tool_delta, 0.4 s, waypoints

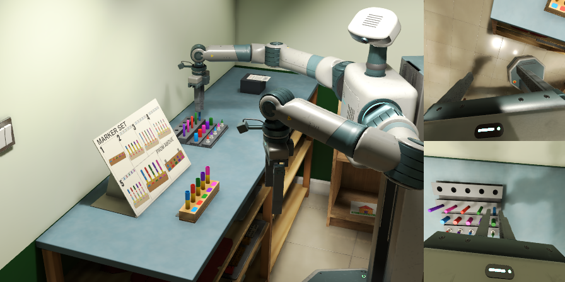R -60 946 2352, 0 100 0, 43 0 90, 22. L 159 754 1255, 0 100 0, -4 0 100, 128. Base. Camera 1836, 0 43 90, 100 0 0

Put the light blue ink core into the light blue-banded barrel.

R500500501500500500478 L500500500500500500500
